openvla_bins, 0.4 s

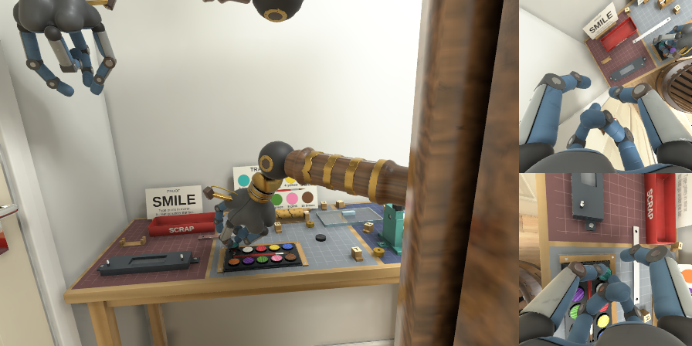R -71 182 745, -39 74 55, 62 -23 75, 12, tips 0 -10 177, 50 0 179, 0 21 177, 26 0 113. L -361 -176 569, -5 80 60, 96 -12 24, 30, tips 0 22 179, 50 0 179, 0 -27 179, 26 0 114. Camera 402, -6 -97 -25

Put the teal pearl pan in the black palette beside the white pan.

130 136 130 128 128 128 0 128 128 128 128 128 128 128 128 128 128 128 128 128 128 128 128 128 128 38 128 128 128 128 128 128 128 128 128 128 128 128
